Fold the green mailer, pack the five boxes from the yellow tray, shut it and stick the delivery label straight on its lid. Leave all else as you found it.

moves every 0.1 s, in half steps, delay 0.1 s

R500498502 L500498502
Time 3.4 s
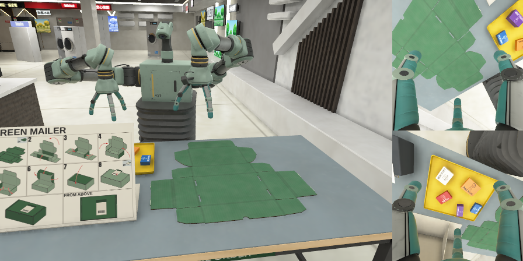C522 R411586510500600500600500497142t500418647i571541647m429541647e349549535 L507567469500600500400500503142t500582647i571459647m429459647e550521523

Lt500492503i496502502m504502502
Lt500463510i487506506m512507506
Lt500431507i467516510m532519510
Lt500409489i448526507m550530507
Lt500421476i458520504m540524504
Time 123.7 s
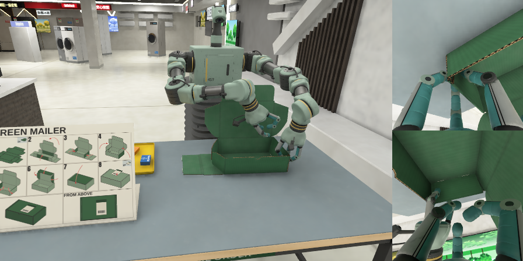C522 R585604494557581515549452573009t500500647i516509608m483509609e488565516 L598623480491597521401493490011t500514647i504489643m491489641e611551537

R585552530529532493500
R558550520521524494500
R531540511
R511528505
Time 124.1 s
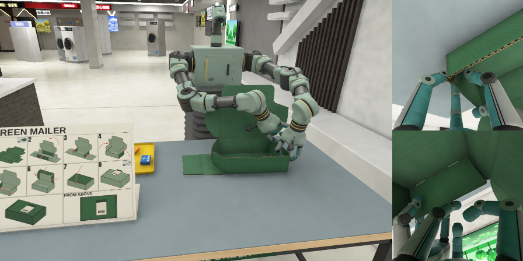C522 R598612498562576517557441557010t500501646i516509608m483509609e497573520 L598623480491597521401493490010t500513647i504489643m491489641e611551537

R500520502
R496520504
R496522504t500494503
R497526506
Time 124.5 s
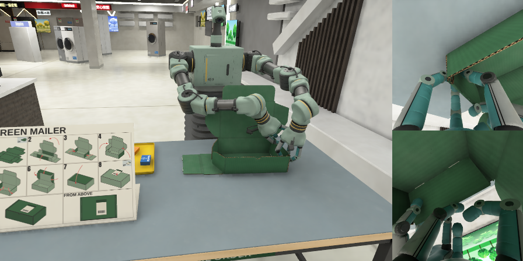C522 R598614497563576516557440556014t500508642i516509608m483509609e497575520 L598623480491597521401493490010t500513647i504489643m491489641e611551537

R497530506t500492505
R497532508t500489507
R497534510502498502500
R499534510t500484510
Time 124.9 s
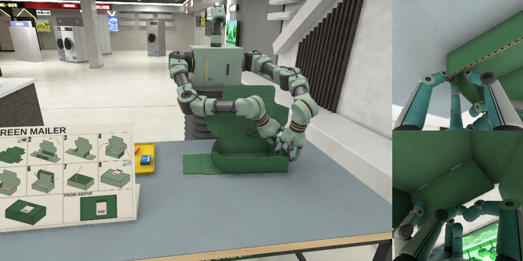C522 R597616497564575515557440557019t500514638i516509608m483509609e497576520 L598624480492597521401493490010t500512646i504489643m491489641e611552537

R499532512t500481512
Rt500477513
Rt500474515m500500499
Rt500472515
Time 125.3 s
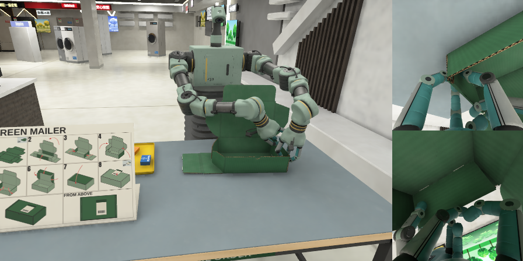C522 R597616497564575516557440557020t500516636i516509608m484510608e497576520 L598624480492597521401493490009t500511646i504489643m491489641e611552537

Rt500469516
Rt500468517 Lt500481490i486516489m511511493
Rt500466517
Rt500465517
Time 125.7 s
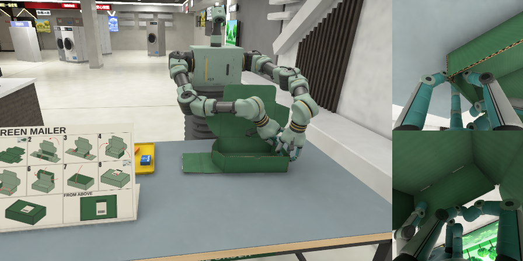C522 R597616497564575516556440557018t500514638i516509608m484510608e497576520 L598624480492597521401494490007t500509646i504490643m491489642e611552537

Rt500462517 Li485515488m511511492
Rt500460517
R499534510t500459517
R499538510t500458517
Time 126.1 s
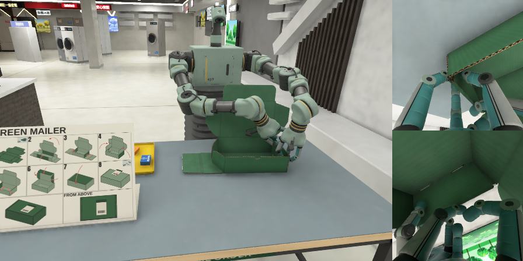C522 R597615497564575516556440557016t500511640i516509608m484510608e497576520 L598623480492598520401494490006t500509647i503490643m491490642e611552537

R499542508t500456517
R499546508t500455517 Li485514487m512510492
hold
Rt500454517 L496492502500500502500
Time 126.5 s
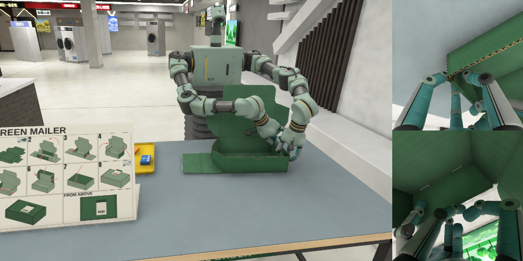C522 R597615497564575516556440557015t500510641i516509608m484510608e497576520 L598623480492598520401494490007t500510647i503490643m492489642e610552537

Rt500454516
Rt500455515
hold
Rt500455515
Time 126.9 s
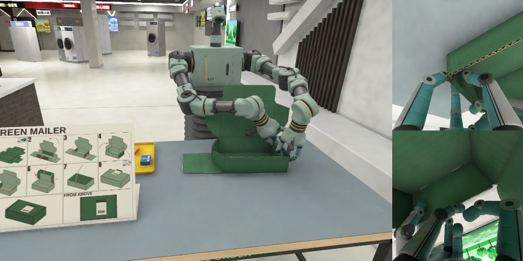C522 R597615497564575516556440557015t500509642i516509608m484510608e497576520 L598623480491598520401493490007t500509647i503490643m492489642e610552537

Li484513487m512509491
hold
hold
L502500502500500500500t500481489i483514486m514510491
hold
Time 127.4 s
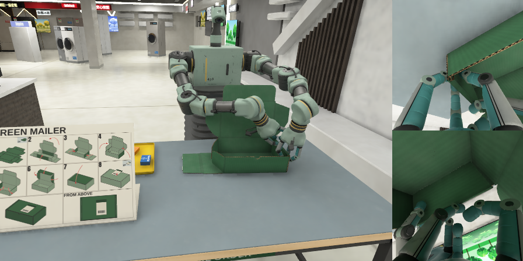C522 R597616497564575516556440557015t500508642i516509608m484510608e497576520 L598623480491598520401493490007t500509646i503489643m492489642e610552537

Rt500455515 Lm511513492
hold
R499534506 L500498502t500487493i488509492m508508495
R492502505t500455514 L498494502t500497499i497502499m502502499
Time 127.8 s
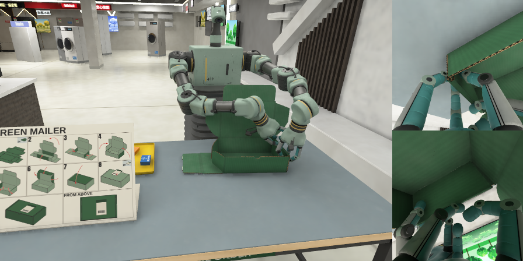C522 R597615497564575516556440557014t500508643i516509608m484510608e497576520 L598624480492598520401493490007t500509647i503489643m492489642e610552537

R478472502498498504500 L498492502t500501500i501499500m499499500
R445456494488490505500t500457512 L498492504t500502500i503499500m498499500
R406452481474480505500t500464509 L500490504t500502499i503498500m497498500
R369454473464470504500 L505480506t500502497i505498500m495497500
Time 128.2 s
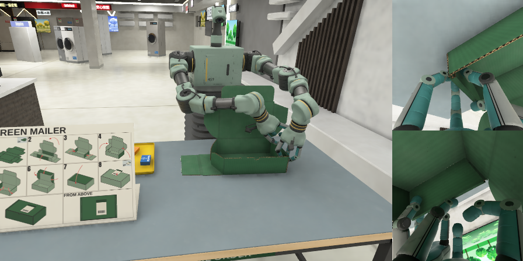C522 R594610498563576516555442560019t500484653i516509608m484510608e491572518 L597623480490597521401492490016t500519650i505488644m490488642e610551537

R349458473458462502500t500482503 L507458507t500510496i515495502m484493503
R351456477454458501500t500519496 L499424508t500522499i524493503m476490504
R351460477456458500500t500527494 L499402508t500523500i526492502m475490503
R351464477460464502500t500527493 L495402511498500502500i518494501m484494501
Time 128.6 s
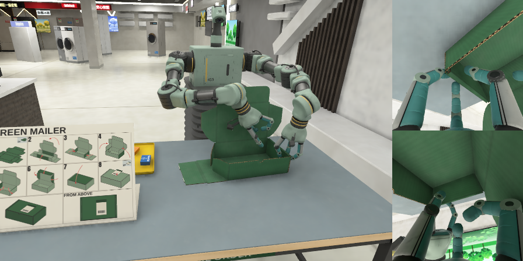C522 R569603492559580509540461583026t500474656i516509608m484510608e467565516 L598615480491598520401493490047t500532646i522483646m472481646e613544538

R351474477470474503500t500517494 L485422516494500505500m493498500
R349486479488498503500t500511495 L472458521490500505500i504499500m500501500
R349498481508520503500t500507496 L457490529487500507500m502502500
R350506483524536502500 L449510531485500510500
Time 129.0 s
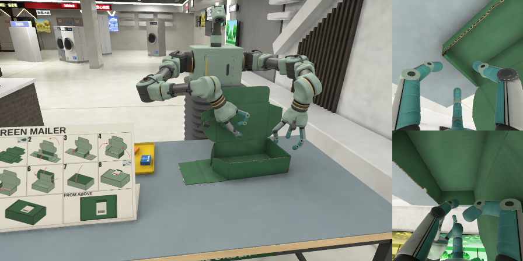C522 R543599488557582503531475592011t500498648i516509608m484510608e446562521 L595603482490598517401491491069t500542646i535479646m462477646e621538541

R352510483526538501500 L447516532483500510500
R358514484516524500500 L447518532481500510500
R372516487498500496500 L449520531483500510500
R403516492475468492500 L453526529485502512500
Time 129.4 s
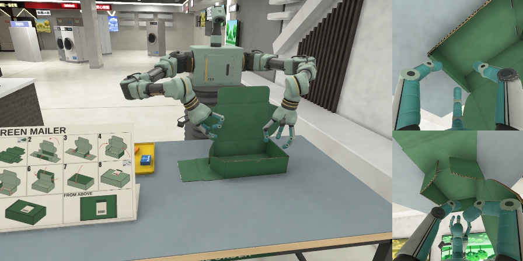C522 R518602485558582503547464581009t500500647i516509608m484510608e429562530 L585606486485599507401485492068t500542646i536479646m463479646e630541545

R435514497457444490500 L460534524487502509500
R460512500445432492500 L472546517491500507500
R472512501441428490500 L483554512494500505500
R478510502441426490500 L495560507
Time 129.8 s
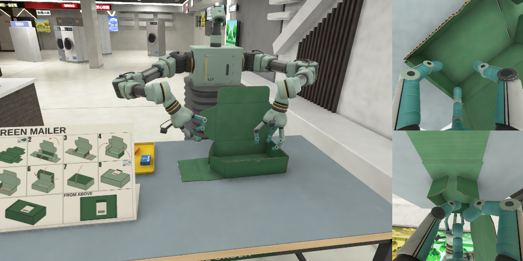C522 R506604484562579502518484597009t500500647i516509608m484510608e422563535 L579613489480598500402480494068t500542646i536479646m463479646e632547546

R478510502441426490500 L498560504
R480510502441426490500 L500562502
R480508502445432492500 L500560502
R486506501459448492500 L502556504
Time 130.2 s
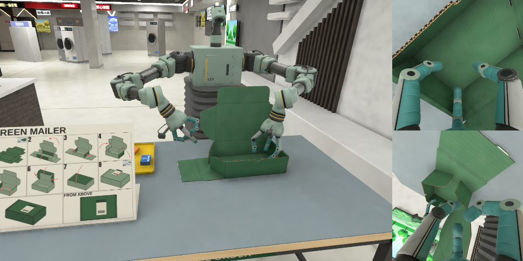C522 R502606484565576503474519595009t500500647i516509608m484510608e419564538 L578624490479598499402479494068t500542646i536479646m463479646e631554546

R492502503476468496500 L502550504
R498500502488484497500 L502546504
L500538502
L500530504m501500501
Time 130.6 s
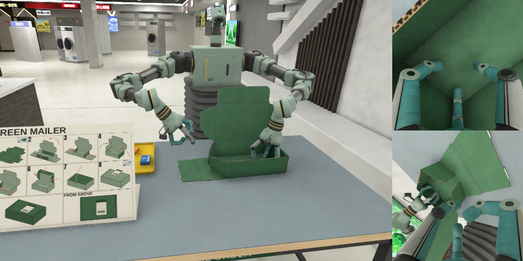C522 R501607484567574504458533584009t500500647i516509608m484510608e419565538 L578631489479598499402479494068t500542646i535480646m463479645e630558546

Li502499501
L501528506500500502500i502499502
Li503498502
Lm502499503
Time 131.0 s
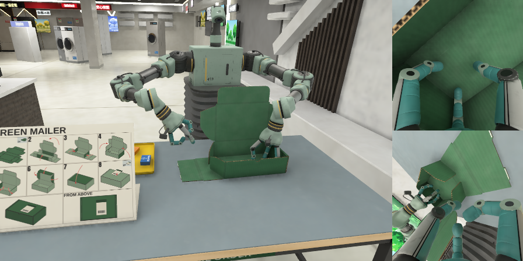C522 R501607484567574504458534584009t500500647i516509608m484510608e420565538 L578631489481598499402481494067t500542646i535481645m462480645e629558546

Li504497503m503499503
hold
Li504496503m503498503
R504498500 Lm503498503
Li505495503
Lm503498503
hold
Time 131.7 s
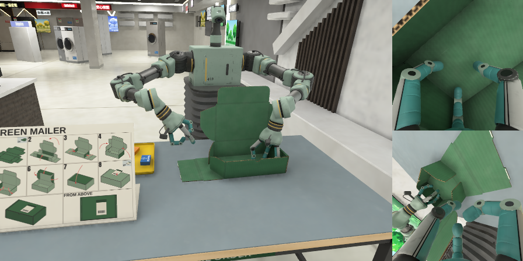C522 R501607484567574504458534584009t500500647i516509608m484510608e420565538 L578631489481598499402481494067t500542646i535480647m463479647e629557546

Li506495502
Lm503498502
Li506494502
Rt500493503i502501506m498501507
Rt500470508i512507525m488507526 Li507494502
Rt500443506i534519537m466519538 Lm503498502
Rt500435499i549528530m452528530
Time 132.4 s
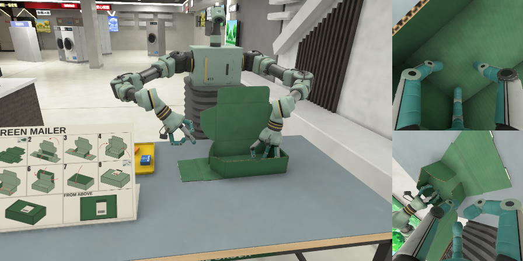C522 R501607484567574504458534584030t500482653i522513625m478513625e420565538 L578631489481598499402481494067t500542646i535480647m463479647e629557546

Rt500447492i543525514m458524514
Rt500470492 Li508493501
Rm490506499
Rm497502499 Lm503498502
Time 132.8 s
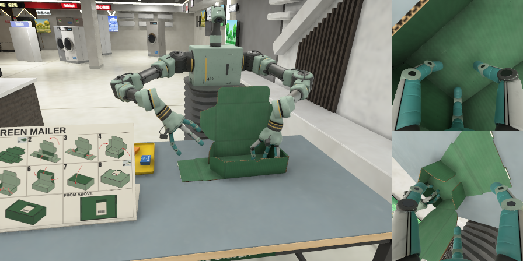C522 R501607484567574504458534584142t500420647i570540647m431540647e420565538 L578631489481598499402481494067t500542646i535480647m464479647e629557546

R502500498i501500500
R494516479500492498500 Li508493502
R481538448501482494500
R477554436501480492500
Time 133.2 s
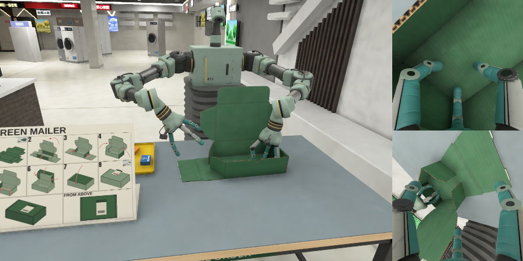C522 R500608482567574505456534583142t500418646i571541647m429541647e422566536 L578631490481598499402481494068t500542646i536479646m464479647e629557546

R482556444501482492500
R493548469
R503538486 Lm502499502
R512524497 Li509493502
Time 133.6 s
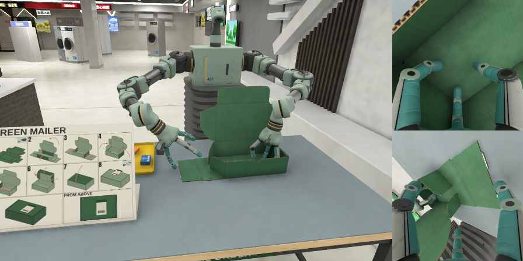C522 R497618474570570513450535579142t500418646i571541647m429541647e430569531 L578631490481598499402481493068t500542646i536479646m464478647e629557546

R520512502
R522506504
R525506506i501500499
R525506506
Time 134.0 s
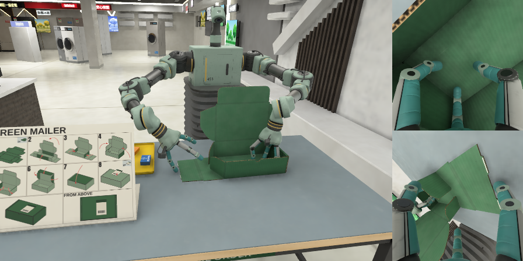C522 R499619474569571512449535579142t500418646i571541647m429541647e431569530 L578631490481598499402481494068t500542646i536479646m464479647e629557546

R525506506502498498500 Lm501499501
R522504504
R523504506
R525506506
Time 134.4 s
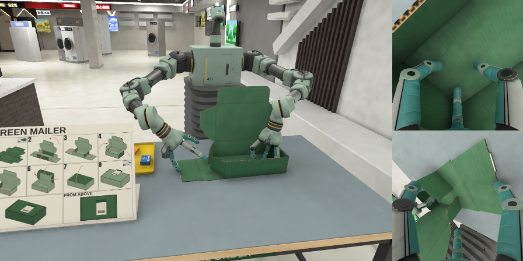C522 R502619474568572513449535578142t500418646i572542646m429541647e433570530 L578631490481598499402481494068t500542646i536479646m464478646e629558546

R527506505 Li510493502
R523508506i497498502 Lm501500502
R519508506i495496503
Ri494495504
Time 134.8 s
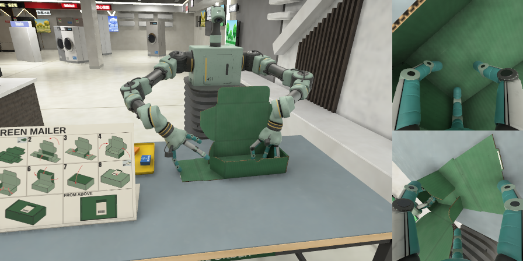C522 R505619475568573512448535578142t500418646i576545644m429541647e433569529 L578631490481598499402481494068t500542646i536479646m464478646e629558546

Ri492494505
Ri491493505
Ri489493505
Ri489492506
R515506505i488492506
R519502506i487491506 Li511492502m500501503
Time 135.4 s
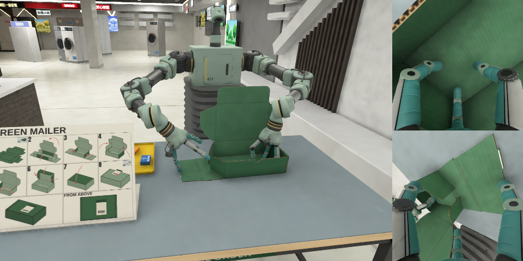C522 R505619475567573512448534578142t500418646i576544644m429541647e433569529 L578631490481598499402481494068t500542646i536479646m464478646e629558546

R523500506502500496500i486491506
R527496507500500500500i485490506
R531492507499498508500i483489507
R533488509497498514500i480488508
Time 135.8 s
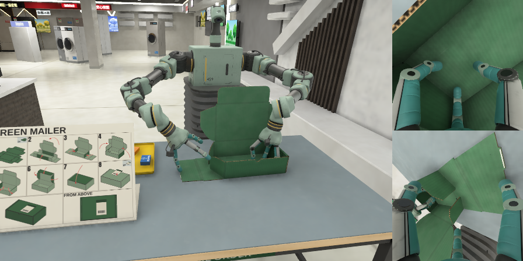C522 R506619475565575512448533578142t500418646i578545643m429541647e434568528 L578631490481598499402481494068t500542646i536479646m464478647e629557546

R537486510496498521500i478486509 Li512492502
R543488512495500529500i476485509
R547486511493500535500i474485510
R551486511492500541500i472484510
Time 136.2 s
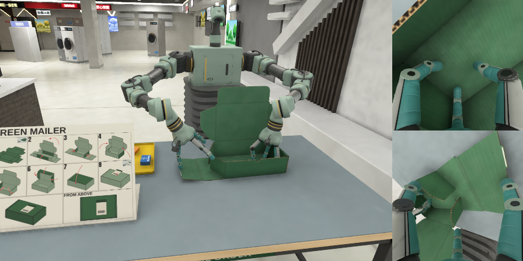C522 R509617476552585509443527577142t500418646i580545642m429541647e437563525 L578631490481598499402481494068t500542646i536479646m464478647e629557546

R555486510492498543500i470483510 Lm500502502
R553486511494498541500i469483510
R543490510495500527500i468482510 Li512492502
Ri467481510
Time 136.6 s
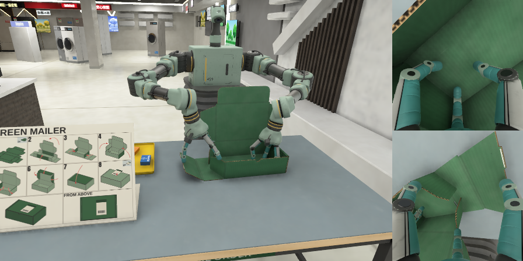C522 R515615477527596505437514576142t500418646i576544644m429541647e448554519 L578631490481598499402481494068t500542646i536479646m464479647e629557546

Ri468482509
Ri468482508
R511508505503498494500i468482508 Li513491501m499501501
R513508505
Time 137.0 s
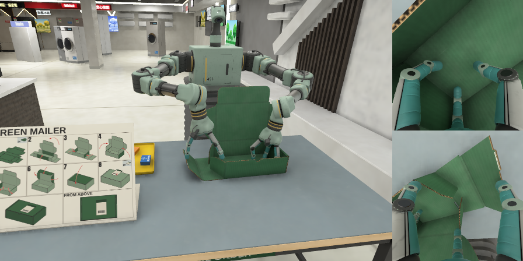C522 R516614477522597503436512576142t500418646i573542646m429541647e449553518 L578631490481598499402481494068t500542646i536479647m464479647e629557546

hold
Ri469482507
R525504508502500498500 Li513491502
R541500510499500510500i468481507 Lm499501502
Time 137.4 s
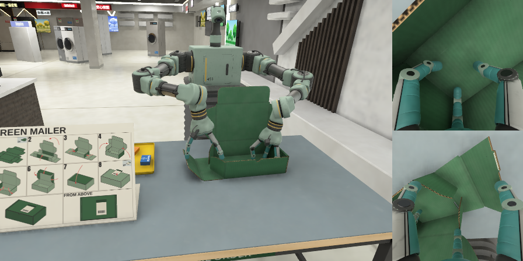C522 R516614477522598503436512576142t500418646i572542646m429541647e450553518 L578631490481598499402481494068t500542646i536479646m464479646e629558546

R556496514498498516500
R564496516498498518500
R552490513i470482507
R529478507503500494500i474484506 Lm498502503
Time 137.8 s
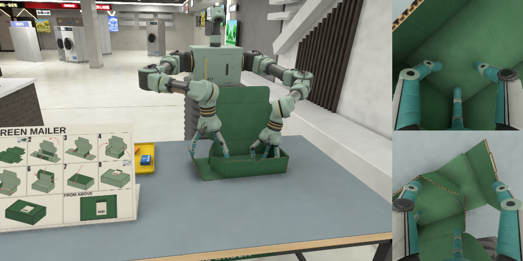C522 R523612478509600501435505576142t500418646i565538649m429541647e461548515 L578631490481598499402481494068t500542646i536479646m464479646e629558546

R479470496507500471500i481489503 Lm498501503
R426460481509500451500i503502500
R383466474510496437500i522513495
R362486472507488429500i526515494 Li514489503
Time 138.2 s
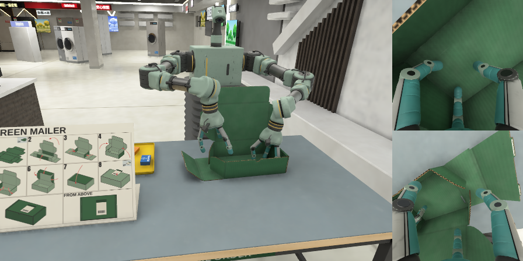C522 R520607477525597505436513576129t500418646i547527653m429541647e446551519 L578631490481598499402481494067t500542646i536480646m464480646e629557546

R363506474499476428500i519511494
R373524479487466431500i510506496 Li514489502m498500502
R392534483475456436500 Lm498500502
R412542487462448444500
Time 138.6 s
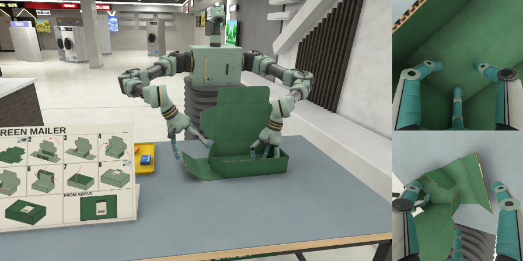C522 R497608473561579510436540566142t500418646i570540647m429541647e428561530 L578631490481598499402481494068t500542646i536479647m464479647e629557546

R433546491451444449500
R449550493441442456500
R463552496438446460500
R478554496440454460500 Lm498501502
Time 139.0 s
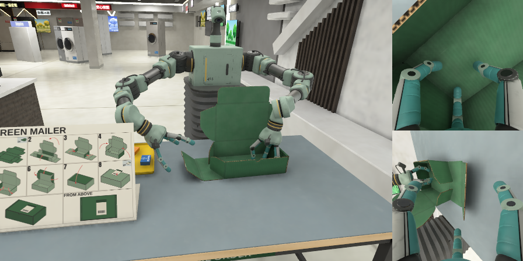C522 R486615472578561513438573528142t500418646i571541647m429541647e429569532 L578631490481598499402481494068t500542646i536479647m464479647e629557546

R488556499448462459500
R496542498463474468500
R500522500
hold
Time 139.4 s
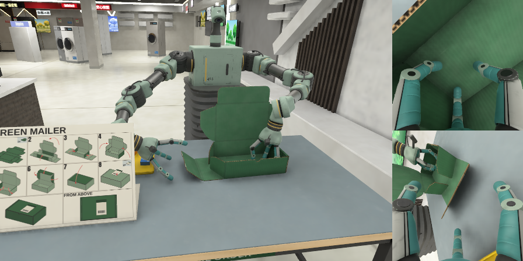C522 R483623471587547515454588493142t500418646i571541647m429541647e437575529 L578631489481598499402481494068t500542646i536479647m464479647e629557546

Li515490501
Lm497501502
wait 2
Li515490501
R504498500
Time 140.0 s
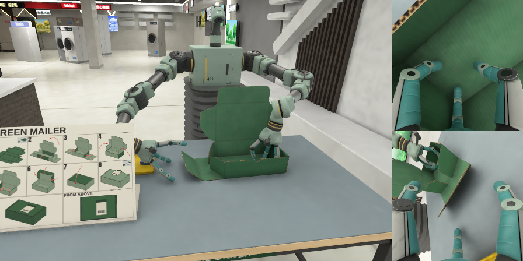C522 R483624471587546515455589491142t500418646i571541647m429541647e437575529 L578631490481598499402481494068t500542646i536479646m464479647e629557546

hold
hold
R504500502 Lm497502502
Li516490501
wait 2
Rt500502500
Rt500516505 Lm497501502
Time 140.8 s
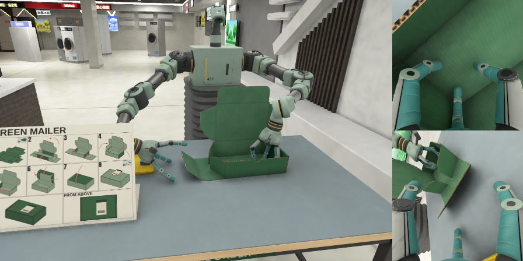C522 R484624471587546515455589491142t500418646i571541647m429541647e437575529 L578631490481598499402481494068t500542646i537479646m464479647e629557546

Rt500529507
Rt500529506
Rt500529503
Rt500529500 Li514490502
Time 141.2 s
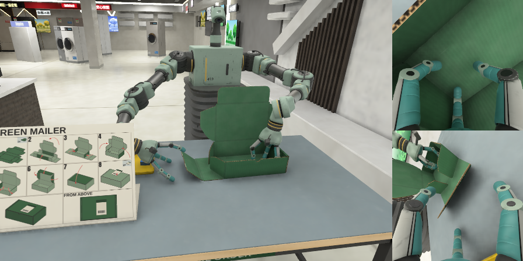C522 R484624471587546515455589491126t500451654i571541647m429541647e437575529 L578631490481598499402481494069t500542646i537479646m464479646e629557546

Rt500529497
Rt500529495
Rt500522493
Rt500514495 Li514491502m497501502
